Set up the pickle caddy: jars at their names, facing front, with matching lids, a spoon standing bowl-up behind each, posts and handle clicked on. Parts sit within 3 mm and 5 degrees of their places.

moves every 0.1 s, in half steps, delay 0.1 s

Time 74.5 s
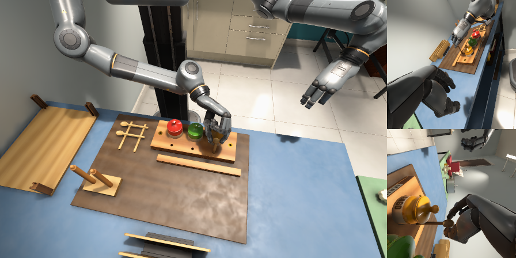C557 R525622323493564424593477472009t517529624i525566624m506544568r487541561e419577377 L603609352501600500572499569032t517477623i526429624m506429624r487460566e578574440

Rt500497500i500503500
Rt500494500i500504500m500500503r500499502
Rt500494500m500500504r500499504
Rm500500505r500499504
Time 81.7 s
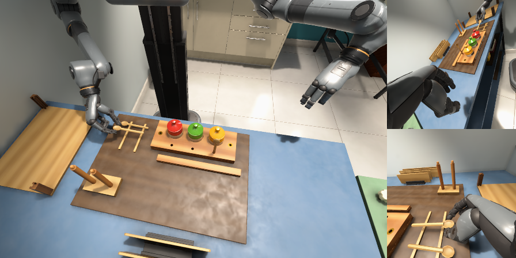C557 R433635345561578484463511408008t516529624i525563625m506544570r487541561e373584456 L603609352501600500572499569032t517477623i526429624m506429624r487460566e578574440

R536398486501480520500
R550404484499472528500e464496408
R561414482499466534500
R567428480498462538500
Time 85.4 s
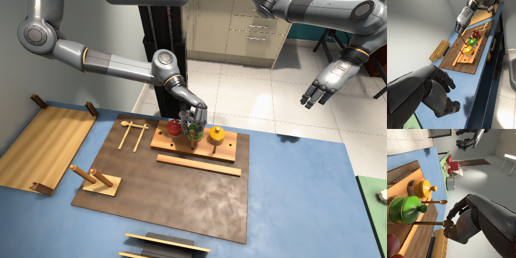C557 R506616326493565424594478472008t517529623i525563625m506544568r487541561e399573375 L603609352501600500572499569032t517477623i526429624m506429624r487460566e578574440

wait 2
R499500502
R501500503499500502500
R501504503t500504499m500500501r500500501
R500510500
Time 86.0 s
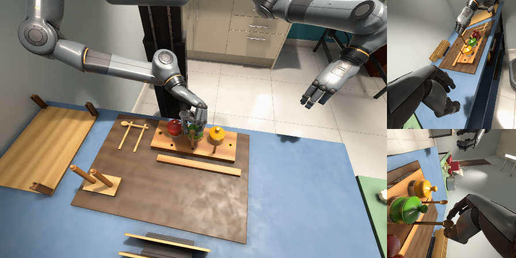C557 R506617327492565424594479472008t517529623i525563625m506544568r487541561e399573375 L603609352501600500572499569032t517477623i526429624m506429624r487460566e578574440

R500514500
R500516500
R500518500
R498518499
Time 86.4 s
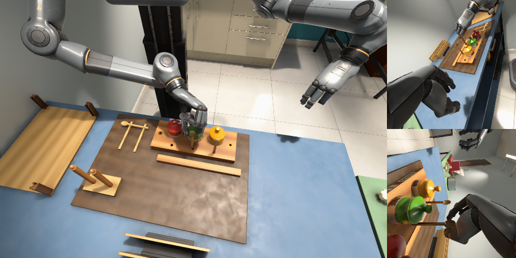C557 R506620327492565424594479472004t517531623i525560624m506544569r487541561e400574376 L603609352501600500572499569032t517477623i526429624m506429624r487460566e578574440

R500514500i500498500
R500512500
Rt500501501i500498501m500500506r500499505
R498504499t500501501i500498501
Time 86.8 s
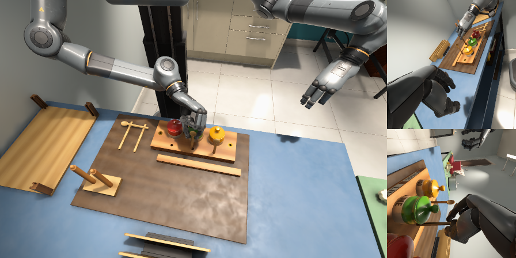C557 R506623327492565424594479472002t517533623i525559624m506544569r487541562e400575376 L603609352501600500572499569032t517477623i526429624m506429624r487460566e578574440

Rt500502501i500497501
R500500500t500504500i500495500
Rt500505500i500494500
R500500500t500501500i500496499
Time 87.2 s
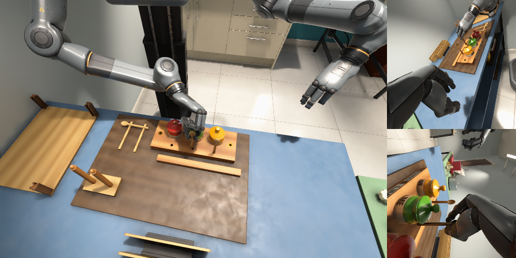C557 R506623327492565424594479472000t517535624i524556626m506544575r487540566e400575377 L603609352501600500572499569032t517477623i526429624m506429624r487460566e578574440

Rt501504498i500494497m500500499r500500499
Rt501505498i500494496m500500497r500500497
Rt501510498i499493498
Rt500506499m500500497r500500497
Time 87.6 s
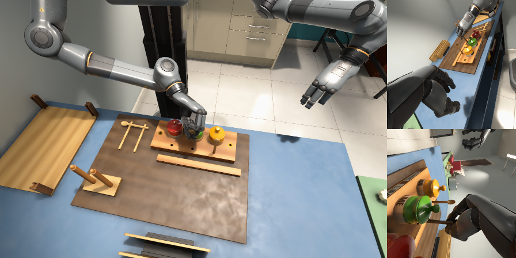C557 R506623326492565424594479472000t517538623i524550624m506544572r487540564e400575377 L603609352501600500572499569032t517477623i526429624m506429624r487460566e578574440

Rt500504500m500500497r500500497
Rm500500497r500501498
hold
R498500499496500500500
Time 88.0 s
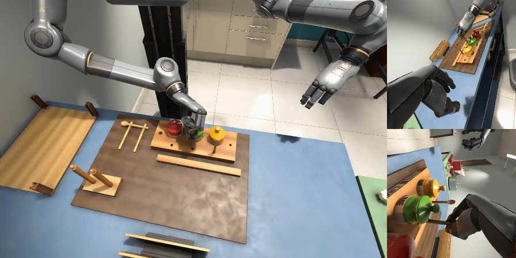C557 R506623326492565424594479472000t516537624i524549625m506544569r487541561e400575377 L603609352501600500572499569032t517477623i526429624m506429624r487460566e578574440

R499500497489500500500
R500502496486500498500
R500502496486500498500
R499502497486500498500
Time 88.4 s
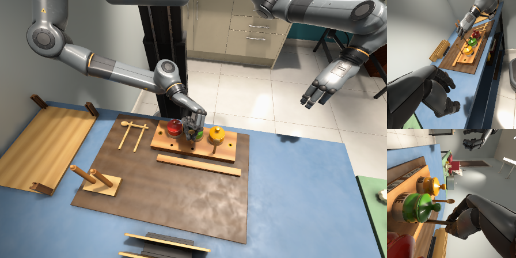C557 R506623325492557418594476474000t516537624i524549625m506544569r487541561e401577378 L603609352501600500572499569032t517477623i526429624m506429624r487460566e578574440

R499502497486500498500
R502500496486500497500
R502500496488500497500
R499500497492500499500
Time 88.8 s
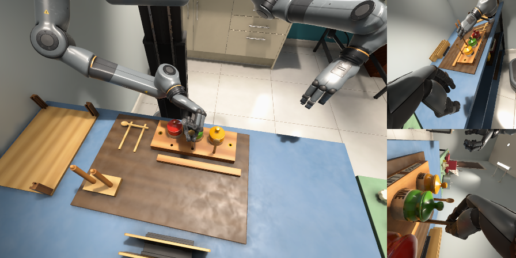C557 R506623325493549413593472477000t516537624i524549625m506544569r487541561e402578379 L603609352501600500572499569032t517477623i526429624m506429624r487460566e578574440

R498500499496500500500
Rt503505498i500498499
hold
hold
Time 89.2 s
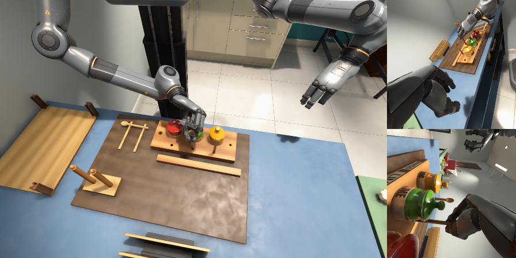C557 R506623324493547412593472477000t517536624i524549624m506544569r487541561e402578379 L603609352501600500572499569032t517477623i526429624m506429624r487460566e578574440

R503500499499500502500
R503502497497500503500
R503502499
R500502500
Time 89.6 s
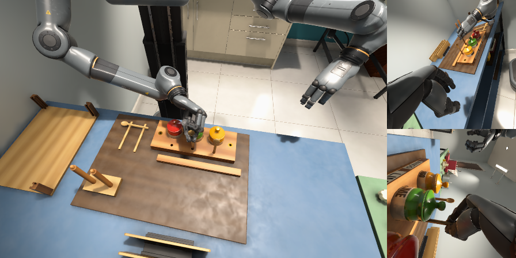C557 R507623324492546411593472477000t517536624i524548624m506544569r487541561e403578379 L603609352501600500572499569032t517477623i526429624m506429624r487460566e578574440

R499504502
R500506500
R500506500
R500506500
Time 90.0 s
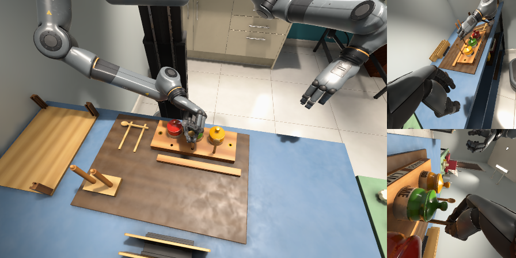C557 R507624324492546411593472478000t517536624i524548624m506544569r487541561e403578379 L603609352501600500572499569032t517477623i526429624m506429624r487460566e578574440

R500508500
R500510500
hold
Rt500506499i500499500
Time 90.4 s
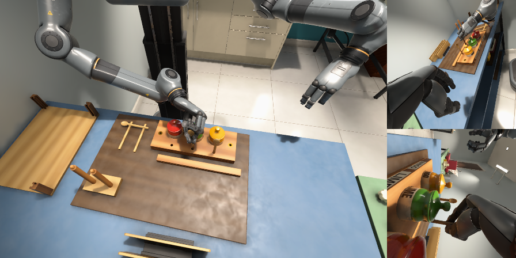C557 R507625324492546412593472477000t517536623i524548624m506544569r487541561e403579379 L603609352501600500572499569032t517477623i526429624m506429624r487460566e578574440

hold
hold
R500496500t501507499i500496499r500500499
R500492500t501506499i500496499
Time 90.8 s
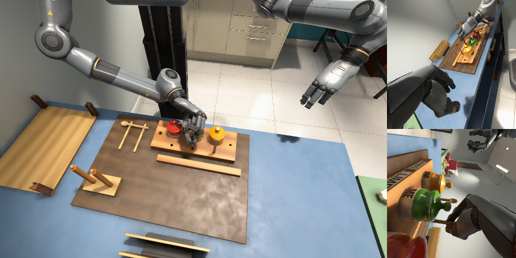C557 R507625324492546412593473478000t516538624i524549625m506544569r487541561e403579379 L603609352501600500572499569032t517477623i526429624m506429624r487460566e578574440

R500490500
R498490499
R498490499r500500501
R500492500
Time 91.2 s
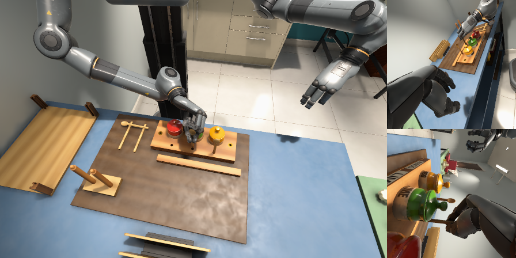C557 R507623324492546412593472478000t516539624i524550625m506544569r487541561e403578379 L603609352501600500572499569032t517477623i526429624m506429624r487460566e578574440

hold
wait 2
R499500497
R497502497
R497502497
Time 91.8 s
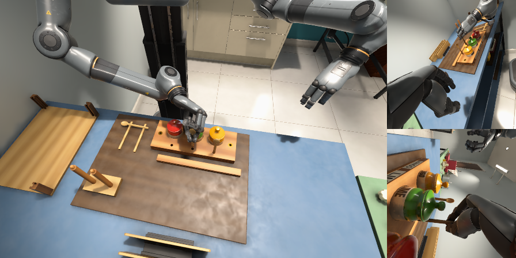C557 R507623324492546412593472477000t516539624i524550625m506544569r487541561e403578379 L603609352501600500572499569032t517477623i526429624m506429624r487460566e578574440

R497504497i499495498r500500499
Rt501506498
R500502500
Rm500500499
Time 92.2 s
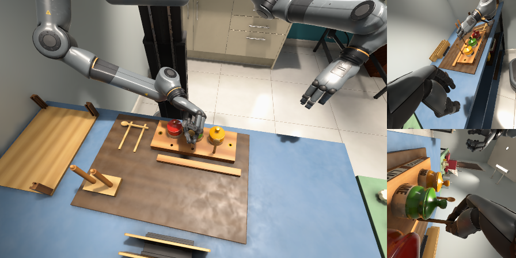C557 R506624323492546411593472477000t516539624i524550625m506544569r487541561e403578379 L603609352501600500572499569032t517477623i526429624m506429624r487460566e578574440

hold
hold
R499504502i499494498
R499506502
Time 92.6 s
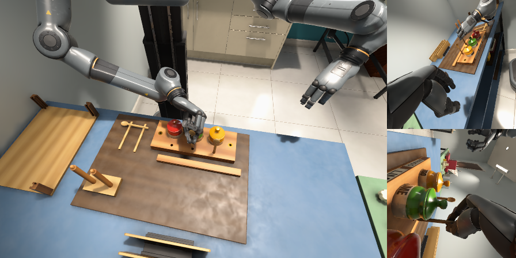C557 R506624323492546412593472477000t516540623i524550625m506544568r487541560e403578379 L603609352501600500572499569032t517477623i526429624m506429624r487460566e578574440

R500506500r500500499
R500506500m500500499
R500508500
R500506500
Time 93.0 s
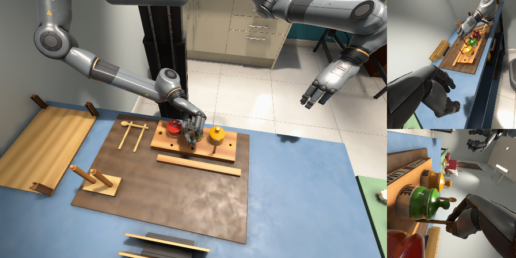C557 R506625323492546412593472477000t516539623i524549625m506544567r487541560e403579379 L603609352501600500572499569032t517477623i526429624m506429624r487460566e578574440

R500506500
R499506502
R499508502
R497508501
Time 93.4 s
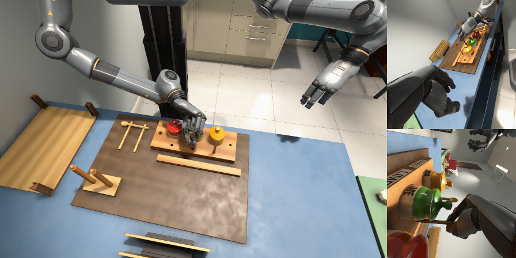C557 R506626323492546411593472478000t515539623i524549625m506544567r487541560e403579380 L603609352501600500572499569032t517477623i526429624m506429624r487460566e578574440

R498508499e500496496
hold
hold
hold
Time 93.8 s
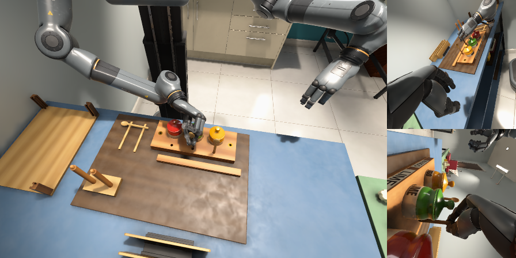C557 R506627323492546411593472478000t515539623i524549625m506544567r487541560e404579379 L603609352501600500572499569032t517477623i526429624m506429624r487460566e578575440

R499498502
R500494500
R501492498
R503492499
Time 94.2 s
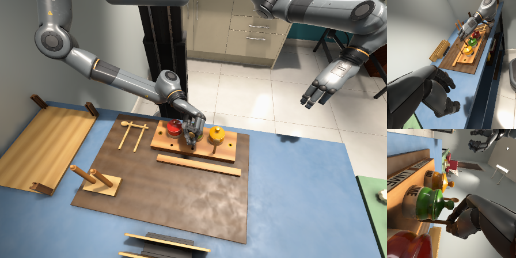C557 R506626323492546412593473477000t515539623i524549625m506544567r487541560e403578379 L603609352501600500572499569032t517477623i526429624m506429624r487460566e578575440

R503496499
R503498497
R503500497
R503500497
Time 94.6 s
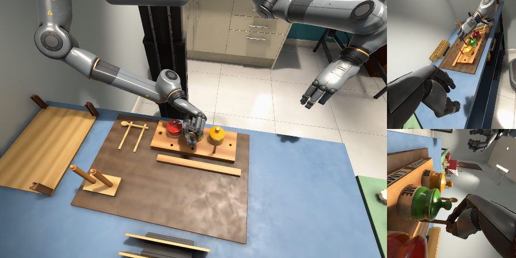C557 R507626323492546412593472477000t515539623i524549625m506544567r487541560e404578379 L603609352501600500572499569032t517477623i526429624m506429624r487460566e578575440

hold
R500502500
hold
hold
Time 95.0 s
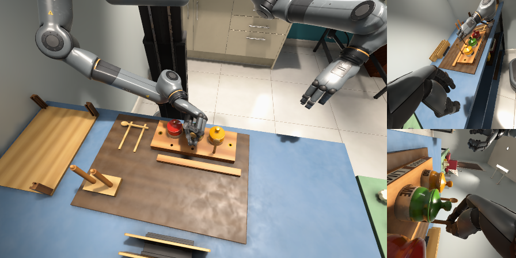C557 R507626323492546412593472477000t515539623i524549625m506544567r487541560e404578379 L603609352501600500572499569032t517477623i526429624m506429624r487460566e578575440

hold
R499500502498500499500
R498500504494500498500
R497500503492500499500
R497500503494500500500
